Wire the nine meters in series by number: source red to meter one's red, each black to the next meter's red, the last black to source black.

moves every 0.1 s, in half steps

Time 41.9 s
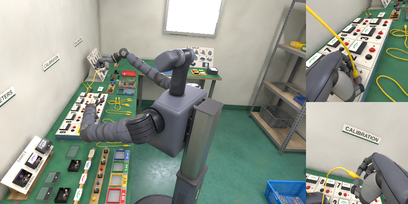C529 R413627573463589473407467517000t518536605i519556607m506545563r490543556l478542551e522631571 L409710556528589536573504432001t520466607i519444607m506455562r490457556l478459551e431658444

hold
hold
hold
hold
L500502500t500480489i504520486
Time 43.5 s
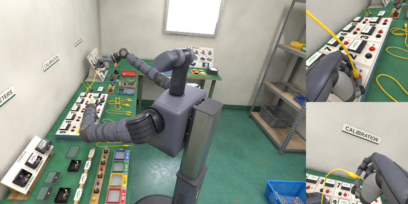C529 R413628574464589473407467517000t517536605i519556607m506545563r490543556l478542551e522631571 L409710555527590533573503432007t519469606i518438607m506456567r490460559l479460554e431658444

L498468501483500511500t499500500m500500506r500500503
L499468498481500512500m500500505r500499504l500500502
L500466500482500514500m500500502
Rt504516492 L500474500485500510500m500500502l500500502
L500484500491500506500r500500502l500500502
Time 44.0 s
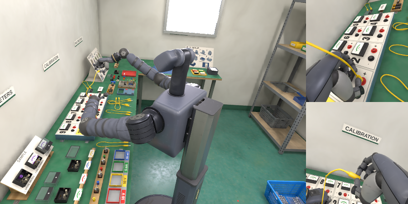C529 R413628574464589473407467517000t517536605i519556607m506545563r490543556l478542551e522631571 L408702555517597519573500431007t518469606i518438607m506456573r490459564l479461557e430651449

hold
Ll500500502
Lt500496500i501504500r500501501
Lt500495500
Li501505500
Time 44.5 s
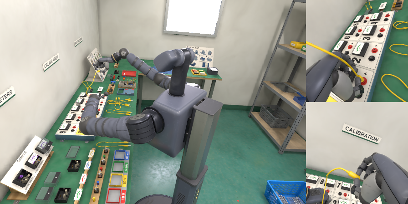C529 R413628574464589473407467517000t518536605i519556607m506545563r490543556l478542551e522631571 L408702555517597518573500431003t518466606i519440608m507456574r490460566l478461560e430650449

Li500505500
hold
Lt499499500i500505500
Lt500498500i501505500
Lt500498500
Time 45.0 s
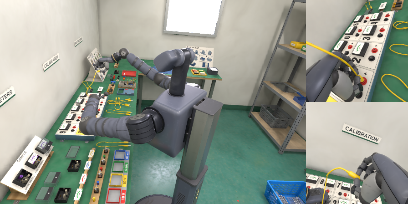C529 R413628574464589473407467517000t518536605i519556607m506545563r490543556l478542551e522631571 L408702555517597518573500431000t518463607i519446608m507456574r490460567l478461560e430650449

Lt500497500i500501500
L500500500t500495500i500499500
hold
Lt500495499
Lt500499499i500502499
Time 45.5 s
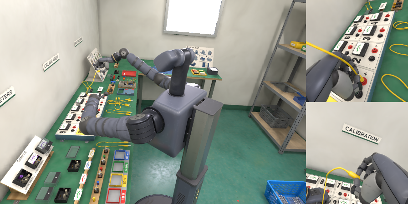C529 R413628574464589473407467517000t518536605i519556607m506545563r490543556l478542551e522631571 L408701555517597518573500431000t518460607i519445609m507456574r490460567l478461560e430650449

Lt500496497i500505497m500500499r500500499l501500499
Lt501493496i501508496m500500497r500500497l501500497
Lt501491495i502509495
Lm500500497r500500497
Lm500500497r500500497l501500497
Lm500500497
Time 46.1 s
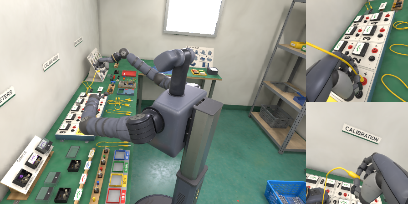C529 R413628574464589473407467517000t518536605i519556607m506545563r490543556l478542551e522631571 L408702555517597518573500431000t518461607i520446609m507456571r491460563l479461557e430650449

Lm500500497r500500497
Lm500500497r500500497l500500498
hold
Lm500500497r499499497l500500498
hold
Lm500500497l500499498
L500506500
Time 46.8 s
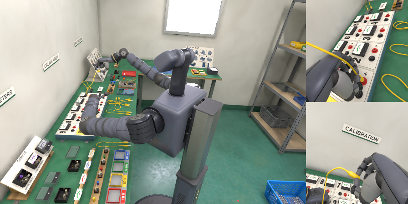C529 R413628574464589473407467517000t518536605i519556607m506545563r490543556l478542551e522631571 L408702555517597518573500431000t518461607i520446609m507456564r490460558l479460552e430650449

L500512500m500499498r500499499l500499499
L502518499
L502524499498500501500
L499528498r500498499l500499499
L499532498
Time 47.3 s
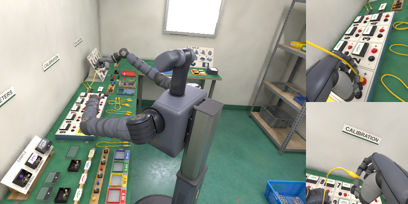C529 R413627573463589473407467517000t518536605i519556607m506545563r490543556l478542551e522631571 L408702555516597519573501431000t518461606i520445608m507455562r490459557l478459551e430651449

L499536498
L500532500
L503530501
L503536501
hold
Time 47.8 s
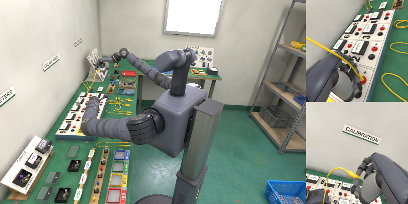C529 R414627573463589473407467516000t518536605i519556607m506545563r490543556l478542551e522631571 L408705555516597519573502431000t517462606i520445608m507455562r490457556l478458551e431652450

L503536501
hold
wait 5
L503518501
L503504501t502490497
L501502502t502495498i500505497m500501503r500501502l500501501
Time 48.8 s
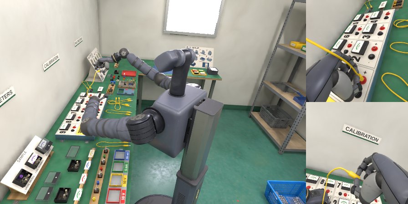C529 R413627573463589473407467517000t518536605i519556607m506545563r490543556l478542551e522631571 L408705555516597518573501431000t517462606i520445608m507455562r490457556l478458551e431652449

L503500501t501504501i499497499m500501506r500501503l500501503
L503500501t501509500i498490500m500501510r500502508l501503506
L501496502t501511500i498489500m500500509r500501505l501502507
L494492496t500508500
L488484485t500503500r500500502e486488486
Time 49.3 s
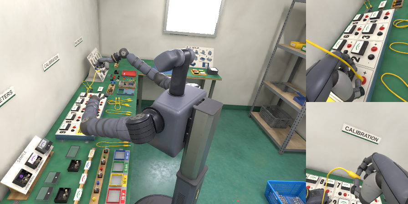C529 R413628574463589473407467517000t518536605i519556607m506545563r490543556l478542551e522631571 L408704555516597517573500431011t518471606i518435608m507456574r490459563l479461558e430652449

L480468478501506504500l500500502e477482475
L477448475503512507500r500500502e472478466
L480430478504520509500r500500502e471472464
L486416482505528513500e471466464
R502502495499498498500 L492410484507532517500e473464463
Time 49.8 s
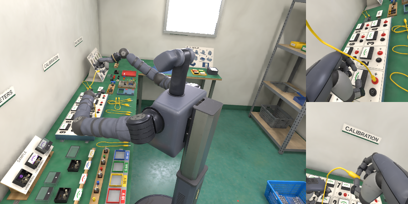C529 R413628574464589473407467517000t518536605i519556607m506545563r490543556l478542551e522631571 L403689549512598518562507422012t518472606i518434607m507456574r490459565l479461560e423645441

R502506488499496496500 L495414483507534519500
R502512478496494495500 L500424478507534517500
R505518470493492492500 L506438472507534517500
R506522465492492490500 L512448470507534517500
R505522464493490492500 L515452468507534517500
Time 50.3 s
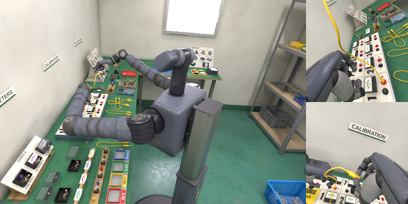C529 R414631568470590467405473513000t518536605i519556607m506545563r490543556l478542551e521632571 L403670543501597522533521408012t518472606i518434607m507456574r490459566l479461560e418639430

R506522461493490492500 L515452468509534518500
R507520463492490490500 L515454468507534519500
R507520463494490490500 L515454468507534517500
R505522464492490490500 L515454468507534517500
R506524465492490490500 L513454467507534517500
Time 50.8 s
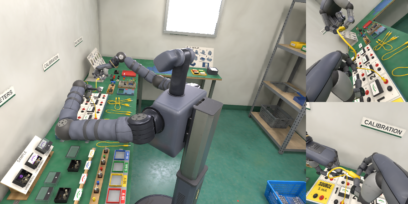C529 R416637557481589459402482505000t518536605i519556607m506545563r490543556l478542551e519635569 L407658535493595530499530405012t518472606i518434607m507456574r490459566l479461560e415636420

R505522464492490490500 L513452467507534517500
R505520464493490492500 L515454466507534517500e495484470
R505520464493490492500 L515454466507534519500
R507522463492490490500 L515454466507534519500
R507522463492490490500 L514454469507534517500
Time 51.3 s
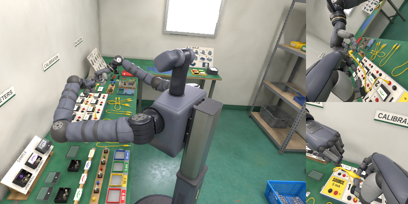C529 R418642548491587452401489498000t518536605i519556607m506545563r490543556l478542551e517638567 L410646527489592538468533411012t518472606i518434607m507456574r490459566l479461560e414633412

R505522464493490492500 L513460473507534517500
R505522464493490492500 L515466479507534517500
R505522464492490490500 L515478488507534517500
R505522464492490490500 L514490497505534519500
R505520468494492491500 L514500507505534519500
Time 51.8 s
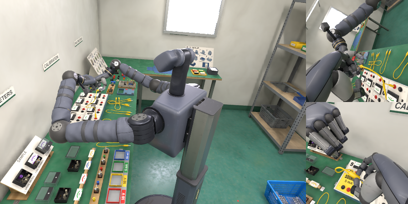C529 R420648537504583445401498488000t518536605i519556607m506545563r490543556l478542551e514641564 L414637522487586549434530430012t518472606i518434607m507456574r490459566l479461560e414632412

R506516476495494493500 L513504510507534517500
R502508484 L513506512507534517500
R501504491497498499500 L515506511507534519500
Rt501516493 L515504511507534519500
L513504510507532519500e502496527
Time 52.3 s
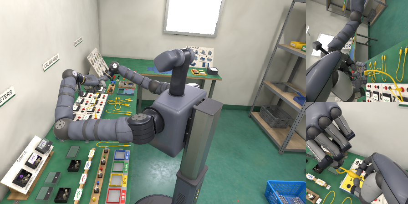C529 R420651533509582443401500485000t518536605i519556607m506545563r490543556l478542551e513643563 L418638525490581558412520457012t518472606i518434607m507456574r490459566l479461560e415634420

L513504512507532517500e502492527
L513506510507534517500
L513504510507532517500
L513502510507530517500
L509502507505522513500
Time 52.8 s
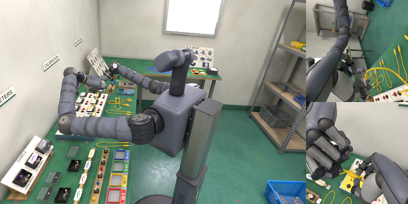C529 R420651533509582443401500485000t518536606i519556607m506545563r490543556l478542551e513643563 L421639528496576565401507485012t518472606i518434607m507456574r490459566l479461560e416633427

L506502504501514508500
R502500499 L503502501500508504500
hold
hold
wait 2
L501500502
